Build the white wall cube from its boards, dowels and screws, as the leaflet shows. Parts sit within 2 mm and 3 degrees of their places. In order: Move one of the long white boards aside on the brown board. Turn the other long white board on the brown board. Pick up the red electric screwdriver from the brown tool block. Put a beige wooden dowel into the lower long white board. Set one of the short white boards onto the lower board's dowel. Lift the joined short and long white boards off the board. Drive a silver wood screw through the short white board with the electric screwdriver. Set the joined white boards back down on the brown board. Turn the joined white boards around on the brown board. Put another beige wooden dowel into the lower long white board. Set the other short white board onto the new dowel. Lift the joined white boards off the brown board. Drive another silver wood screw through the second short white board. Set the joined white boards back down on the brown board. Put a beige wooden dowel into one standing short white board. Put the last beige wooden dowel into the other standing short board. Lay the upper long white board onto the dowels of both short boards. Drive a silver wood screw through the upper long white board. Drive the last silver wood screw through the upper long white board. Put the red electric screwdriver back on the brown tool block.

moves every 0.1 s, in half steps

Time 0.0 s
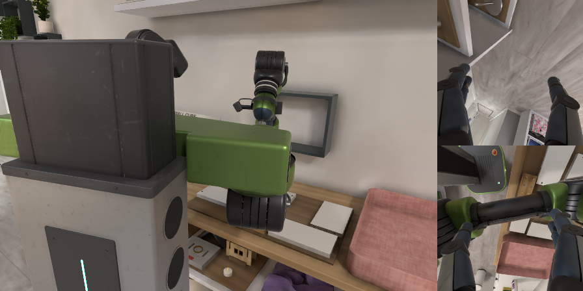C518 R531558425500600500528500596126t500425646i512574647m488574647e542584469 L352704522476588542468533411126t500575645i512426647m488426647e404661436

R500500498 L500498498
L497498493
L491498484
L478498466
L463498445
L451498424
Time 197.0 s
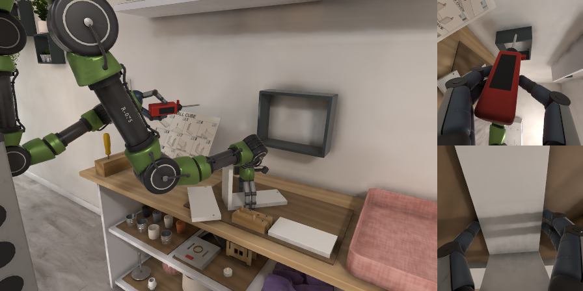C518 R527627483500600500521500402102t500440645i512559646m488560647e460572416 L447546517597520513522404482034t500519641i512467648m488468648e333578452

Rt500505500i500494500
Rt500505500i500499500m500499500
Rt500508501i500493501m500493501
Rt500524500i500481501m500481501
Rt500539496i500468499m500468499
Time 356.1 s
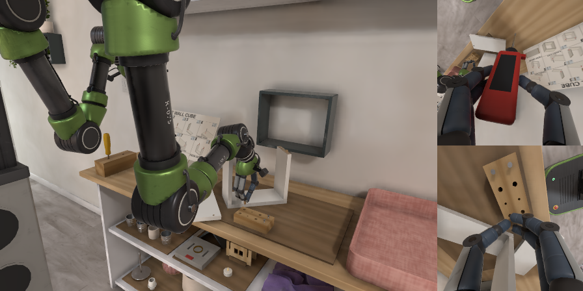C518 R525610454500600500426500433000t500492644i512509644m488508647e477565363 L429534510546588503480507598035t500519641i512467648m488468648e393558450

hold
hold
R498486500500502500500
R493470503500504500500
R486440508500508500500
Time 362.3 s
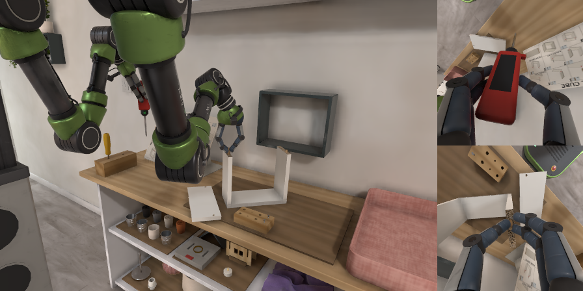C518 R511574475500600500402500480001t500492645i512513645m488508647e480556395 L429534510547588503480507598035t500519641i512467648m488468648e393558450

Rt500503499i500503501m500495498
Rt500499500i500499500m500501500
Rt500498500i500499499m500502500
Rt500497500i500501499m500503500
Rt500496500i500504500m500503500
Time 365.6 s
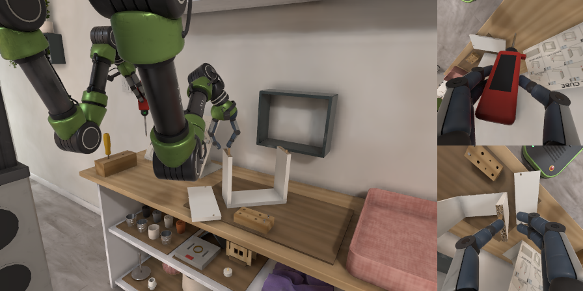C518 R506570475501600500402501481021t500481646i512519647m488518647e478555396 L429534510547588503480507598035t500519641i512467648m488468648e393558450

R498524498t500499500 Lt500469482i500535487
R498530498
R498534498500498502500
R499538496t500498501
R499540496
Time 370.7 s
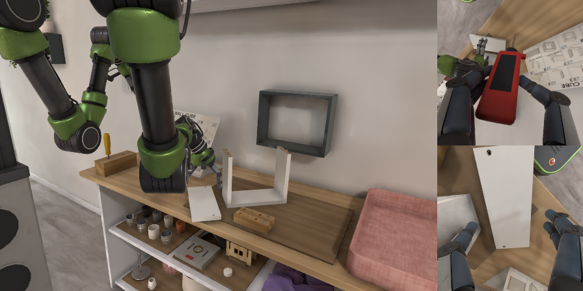C518 R487614477499600500402499481114t500434646i512565647m488565647e472559387 L429534510547588503480507598035t500520641i512467648m488468648e393558450

R503556494
R503560496500502498500
R501556496500502498500
R500542498
R498530498
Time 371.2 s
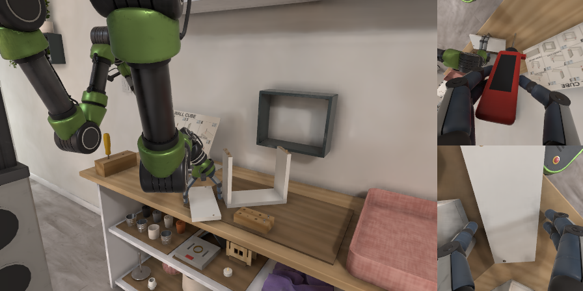C518 R487625477500600500402500482114t500434646i512565647m488565647e472559388 L429534510547588503480507598035t500520641i512467648m488468648e393558450

hold
hold
hold
R501500496
hold
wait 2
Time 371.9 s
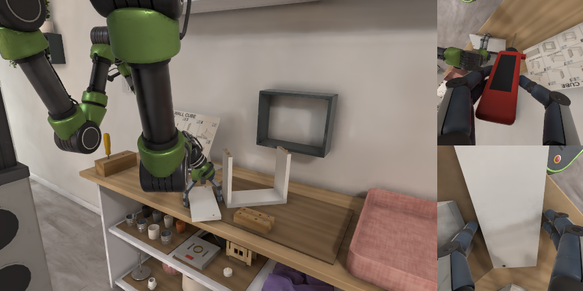C518 R487627477500600500402500482110t500436646i512563647m488563647e472559388 L429534510547588503480507598035t500520641i512467648m488468648e393558450

Rt500504500i500496500m500496500
Ri500495500m500495500
Rt500504500i500495500m500495500
R500498498t500504500i500495500m500495500
Rt500504500i500495500m500495500
Rt500504500i500495500m500495500
Rt500504500i500495500m500499500
Rt500499500i500499500m500499500
Rt500515501i500489501m500487501
Rt500531499i500476500m500475500
R500496498t500544494i500466498m500466498
R500488498m500466498
R500474498t500543493i500464497m500464497
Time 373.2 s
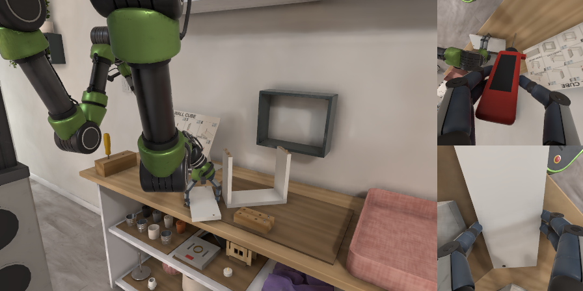C518 R487627477500600500402500482093t500445646i512555647m488555647e472559388 L429534510547588503480507598035t500520641i512467648m488468648e393558450

R500456498
R501442496m500463497
R501442496
R501450496
R500468498
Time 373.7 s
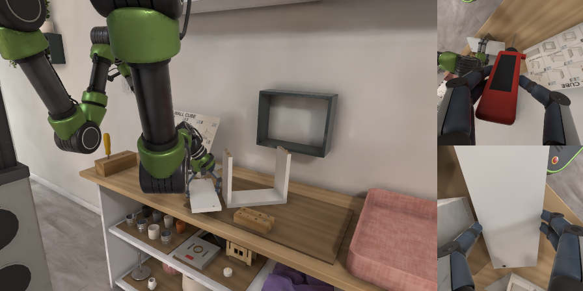C518 R487617477500600500402500482093t500445645i512555647m488555647e472559387 L429534510547588503480507598035t500520641i512467648m488468648e392558450

R500482498
hold
hold
hold
R498482487500502500500
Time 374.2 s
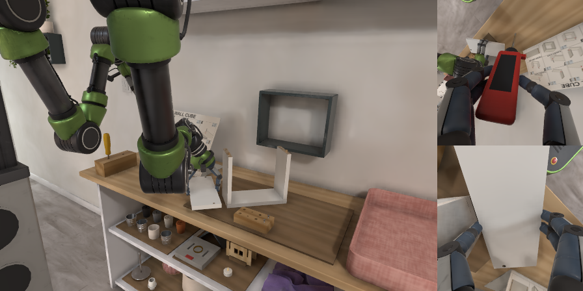C518 R487615477500600500402500482093t500445645i512555647m488555647e472559387 L429534510547588503480507598035t500520641i512467648m488468648e393558450

R494462477500504500500
R492430456500512500500
R489400437502520500500
R489374425508530499500
R492360419517536497500
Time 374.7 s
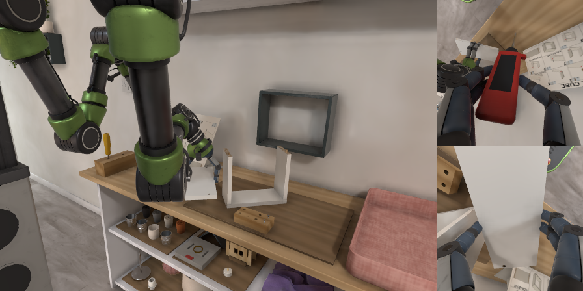C518 R486599468500600502400501494093t500445645i512555647m488555647e471561382 L429534510547588503480507598035t500520641i512467648m488468648e392558450

R502354421534540494500
R511358427549540488500
R523370439561544489500
R530386455567548490500
R537408472569552500500
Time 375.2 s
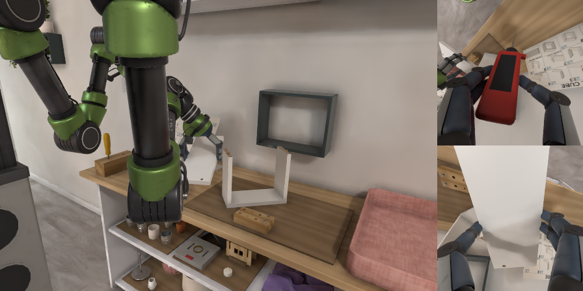C518 R489573457512592536403503524093t500445645i512555647m488555647e472564367 L429534510547588503480507598035t500520641i512467648m488468648e392558450

R541428487567554510500
R541450497563556521500
R538464503559556531500
R531476506556554540500
R528482505555552546500
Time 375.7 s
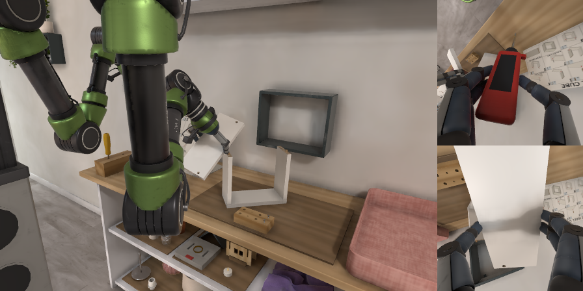C518 R496564458517573566421470554093t500445645i512555647m488555647e473565359 L429534510547588503480507598035t500520641i512467648m488468648e393558450

R524488504550552552500
R522490504547552555500
R519494505542552558500
R517494505540552560500
R515494507535554563500
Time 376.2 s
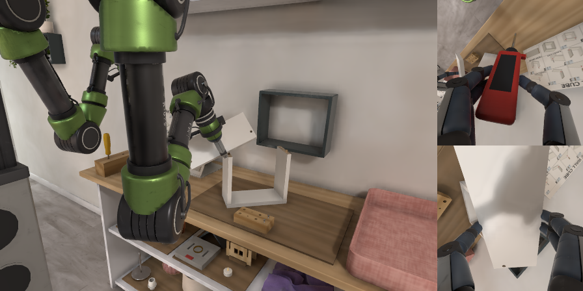C518 R501563460519557580463429559093t500445645i512555647m488555647e473565354 L429534510547588503480507598035t500520641i512467648m488468648e393558450

R515494505533554565500
R515496507529554566500
R515496507527554566500
R515496509523554567500
R515496509518554568500
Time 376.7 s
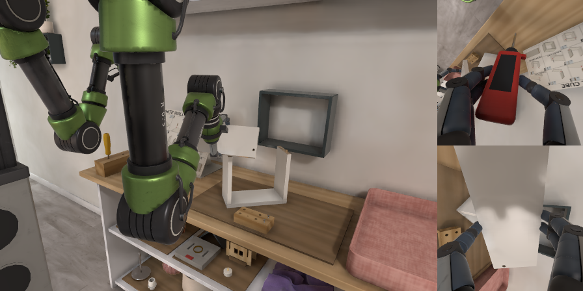C518 R504562462525551582521414547093t500445645i512555647m488555647e473565355 L429534510546588503480507598035t500520641i512467648m488468648e393558450

R515496509514552570500
R516496511512552571500
R520496512507552572500
R522496514503554572500
R525496519497554571500
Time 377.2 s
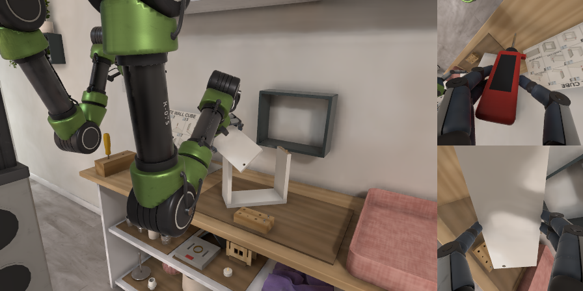C518 R508562465528560575573436525093t500445645i512555647m488555647e476565361 L429534510546588503480507598035t500520641i512467648m488468648e393558450

R528496523492554570500
R535498529486554569500
R542500536478554567500
R551502544471554562500
R558506551463556556500
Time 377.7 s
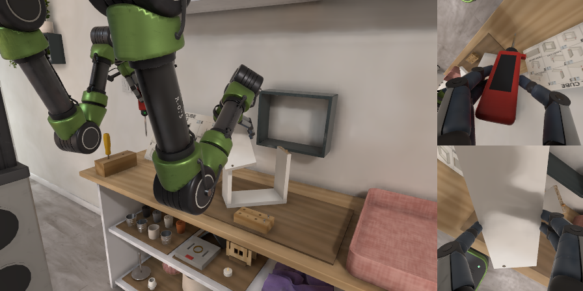C518 R515563472520580556597477497093t500445645i512555647m488555647e484562375 L429534510546588503480507598035t500520641i512467648m488468648e393558450

R563508558457556549500
R566512563449556544500
R566514565444554539500
R564516564443554534500
R560516562448558529500
